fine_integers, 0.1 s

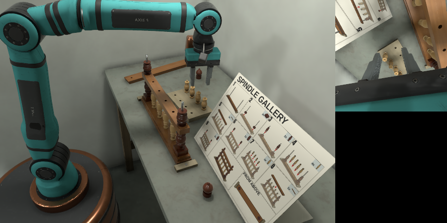R 681 -82 218, -1 -1 -100, -100 8 1, 45. Camera 413 -864 718, 15 78 -61, 98 -19 0
68103,-8193,21775,21275,-22970,2,4501

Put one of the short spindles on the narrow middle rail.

71881,-2467,17781,21338,-23014,-53,4299
